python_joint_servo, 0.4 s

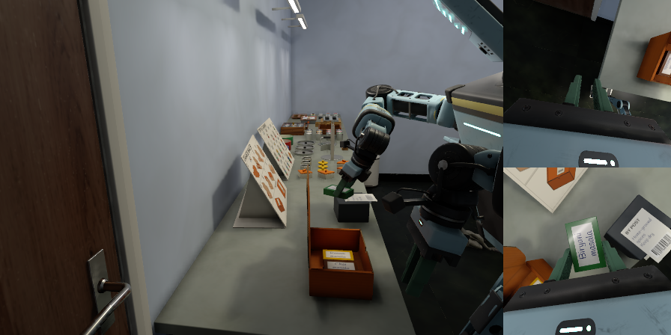R joints 121 52 -116 135 58 -88 122, 417 -273 147, 39 -30 -87, -58 -81 1, 54. L joints 141 79 -122 137 81 -77 56, 373 331 199, 26 -1 -96, -5 -100 0, 22. Torso joints 469. Base. Camera 558 873 552, 14 -95 -27, -99 -13 -4
right.servo_j([2.104, 0.905, -2.032, 2.349, 1.013, -1.541, 2.125])
right.gripper.move(0.054)
left.servo_j([2.457, 1.376, -2.133, 2.396, 1.418, -1.336, 0.975])
left.gripper.move(0.022)
torso.move(0.469)
base.move(0.000, 0.000, 0.000)

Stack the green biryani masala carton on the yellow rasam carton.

right.servo_j([2.058, 0.671, -1.979, 2.327, 1.009, -1.530, 2.132])
right.gripper.move(0.051)
left.servo_j([2.456, 1.378, -2.134, 2.396, 1.417, -1.334, 0.973])
